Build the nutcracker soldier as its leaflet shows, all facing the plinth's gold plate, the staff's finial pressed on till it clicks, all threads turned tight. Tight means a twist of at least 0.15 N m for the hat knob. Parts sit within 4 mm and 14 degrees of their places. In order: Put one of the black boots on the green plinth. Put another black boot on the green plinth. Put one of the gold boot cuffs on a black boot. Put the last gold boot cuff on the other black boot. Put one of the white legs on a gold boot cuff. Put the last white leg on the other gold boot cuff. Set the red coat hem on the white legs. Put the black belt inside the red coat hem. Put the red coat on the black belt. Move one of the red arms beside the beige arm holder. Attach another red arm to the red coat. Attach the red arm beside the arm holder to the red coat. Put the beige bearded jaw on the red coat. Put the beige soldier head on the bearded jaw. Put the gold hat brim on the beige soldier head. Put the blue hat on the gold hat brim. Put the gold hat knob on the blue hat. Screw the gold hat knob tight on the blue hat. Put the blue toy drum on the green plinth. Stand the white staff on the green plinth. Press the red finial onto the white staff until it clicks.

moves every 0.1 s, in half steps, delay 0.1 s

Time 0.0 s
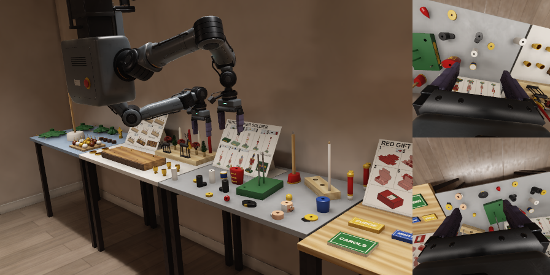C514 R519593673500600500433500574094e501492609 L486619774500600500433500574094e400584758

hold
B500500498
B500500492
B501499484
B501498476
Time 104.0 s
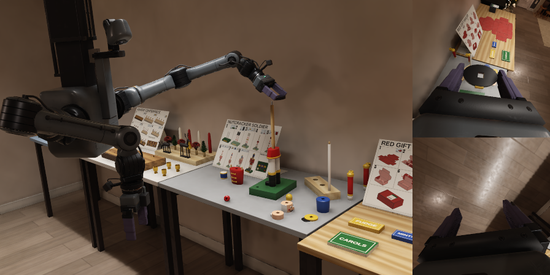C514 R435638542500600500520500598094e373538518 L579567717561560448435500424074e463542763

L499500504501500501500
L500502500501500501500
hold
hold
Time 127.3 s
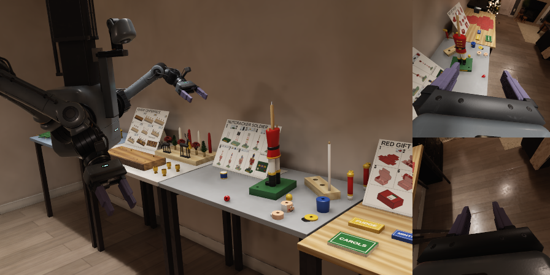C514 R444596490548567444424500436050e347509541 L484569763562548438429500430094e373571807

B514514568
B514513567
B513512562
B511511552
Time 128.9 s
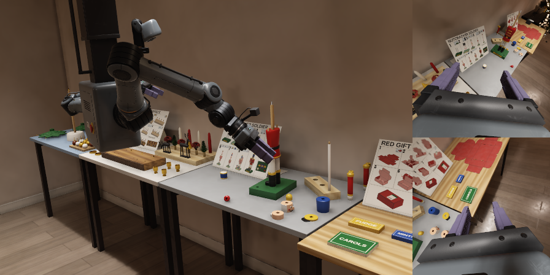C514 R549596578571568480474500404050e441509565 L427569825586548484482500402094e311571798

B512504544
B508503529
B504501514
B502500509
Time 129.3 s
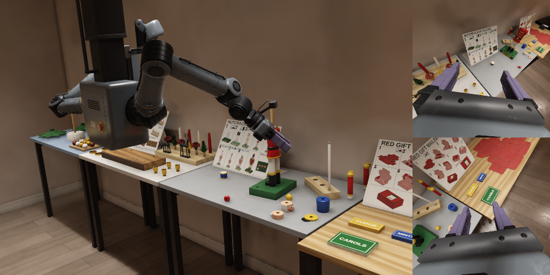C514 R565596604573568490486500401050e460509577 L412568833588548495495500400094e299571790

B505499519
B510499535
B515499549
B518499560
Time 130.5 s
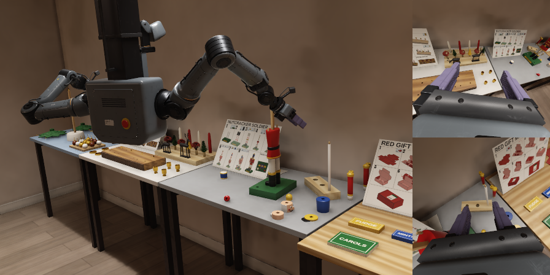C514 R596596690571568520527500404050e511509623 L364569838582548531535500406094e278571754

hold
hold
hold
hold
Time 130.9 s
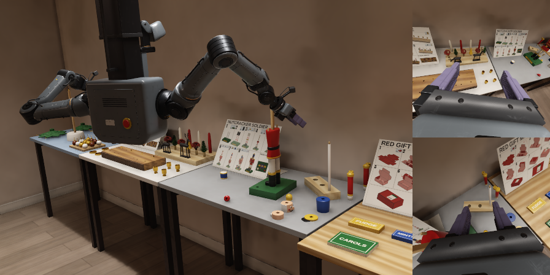C514 R597596693571568521529500404050e512509625 L362569838582548532537500407094e278570753

hold
R500506500 L500506500
R500514500e500514500 L500514500e500514500
R500526500e498526499 L500524500e499528502
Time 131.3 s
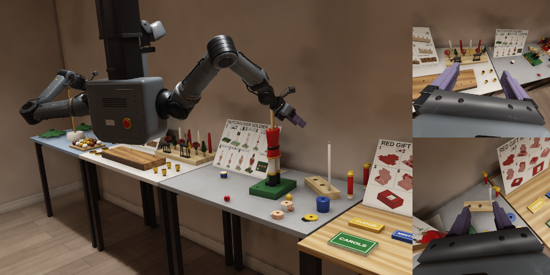C514 R597596694571567522529500404050e513509625 L362569838582548532537500407094e278571753

R500534500e498536499 L500534500e499538502
R500542500e502540501 L500542500e499540497
R500552500e506546501 L500552500e499542493
R500548500e504544500 L500548500e499542497
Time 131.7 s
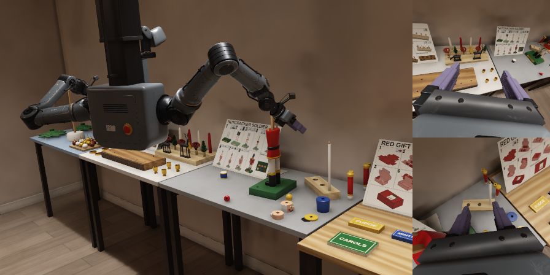C514 R597604694571567522529500404050e513517625 L362577838582548532537500407094e278578753

R500540500e500540500 L500540500e500540500
R500536500e498538499 L500538500e500540500
R500540500e500540500 L500540500e500540500
R500538500e500540500 L500538500e500540500
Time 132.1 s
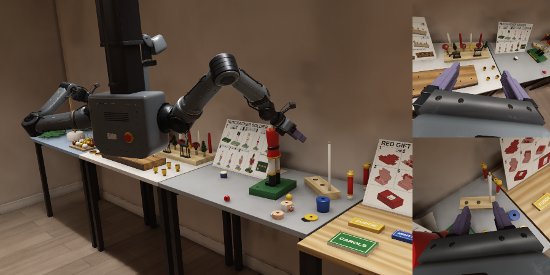C514 R597614694571567522529500404050e513526625 L362587838582548532537500407094e278587752

R500540500e500540500 L500538500e500540500
R500542500e500540500 L500542500e500540500
R500540500e500540500 L500540500e500540500
R500538500e500540500 L500538500e500540500
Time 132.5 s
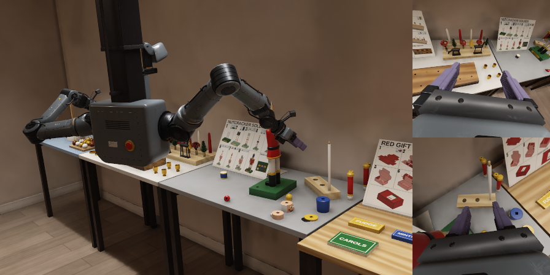C514 R597623694571568522529500404050e513535625 L362596838582548532537500407094e278596752

R500540500e500540500 L500540500e500540500
R500540500e500540500 L500540500e500540500
R500538500e500538500 L500538500e500540500
R500536500e498538499 L500536500e500538500
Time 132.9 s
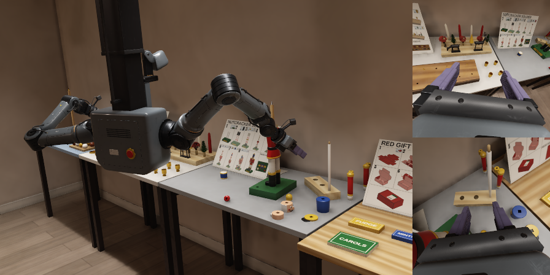C514 R597632694571568522529500404050e513544625 L362605838582548532537500407094e278605752

R500540500e500540500 L500540500e500538500
R500538500e500540500 L500540500e500540500
R500538500e500538500 L500538500e500540500
R500536500e497536501 L500536500e499538502
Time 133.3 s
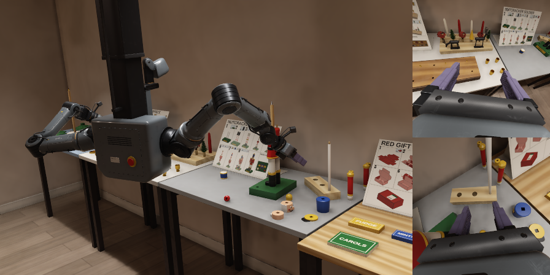C514 R597640694571568522529500404050e513553625 L362613838582548532537500407094e278614752

R500528500e493534501 L500528500e502538505
R500516500e494524499 L500516500e502526505
R500506500
L500502500
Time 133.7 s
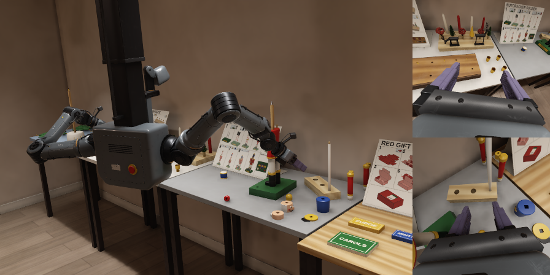C514 R597646694570568522529500404050e512560625 L362619838582548532537500407094e278621753

R500502500
hold
hold
R507512510502498501500
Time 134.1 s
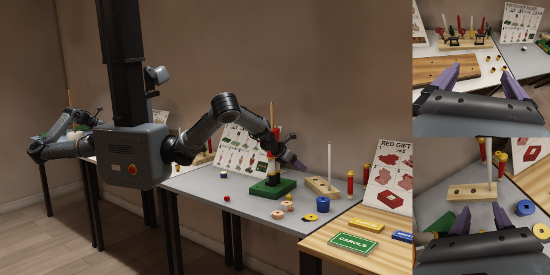C514 R597646694571567522529500404050e512560625 L362619838582548532537500407094e278621753

R514524522504496502500
R529538538504492502500
R542550552506490501500
R551552561509490500500
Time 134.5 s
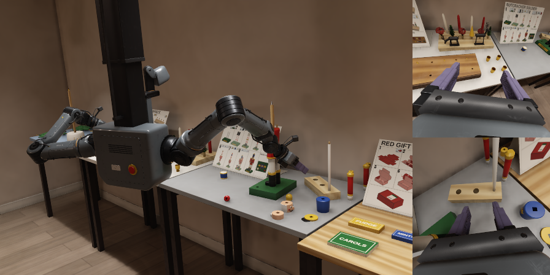C514 R600651698569568525532502405050e518564626 L362619838582548532537500407094e278621753

R557544562510492498500
R566532561510496493500
R574520559507502490500
R581504553507510485500
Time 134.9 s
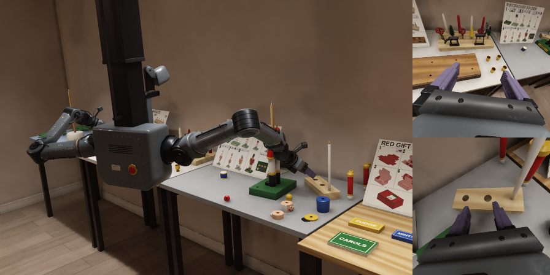C514 R613661712568565534538508408050e532579631 L362619838582548532537500407094e278621753

R585488544507516481500
R585478526503524479500
R581474511501528478500
R576474498498530479500
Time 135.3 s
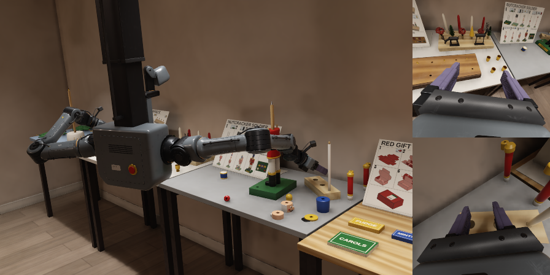C514 R631660722579554527528507404050e543600637 L362619838582548532537500407094e278621753

R569478488498532479500
R563484483498532481500
R561488478497532483500
R560492475495532482500
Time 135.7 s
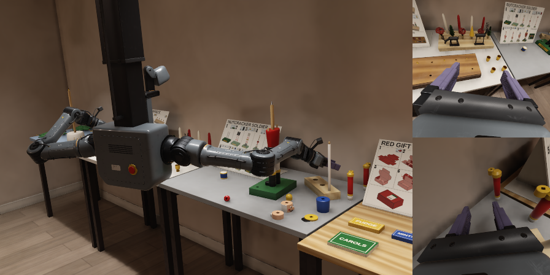C514 R647656720590543507506504400050e546624644 L362619838582548532537500407094e278621753

R557498471495532482500
R551502471496528485500
R543502474495524487500
R532502479495518491500
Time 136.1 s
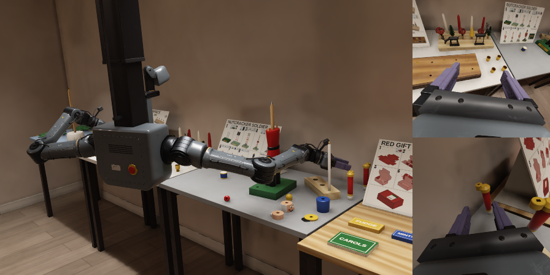C514 R659656714593533485484501401050e548633655 L362619838582548532537500407094e278621753

R519500487498512495500
hold
R502498496499502497500
hold
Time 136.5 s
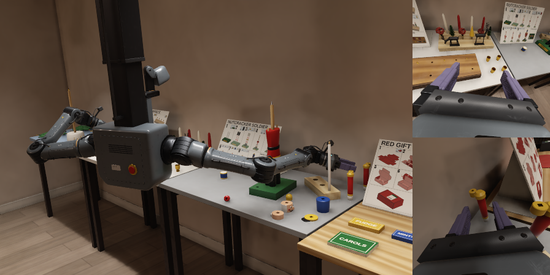C514 R664657712593528476475500403050e549634661 L362619838582548532537500407094e278621753

hold
hold
hold
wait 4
R515512496
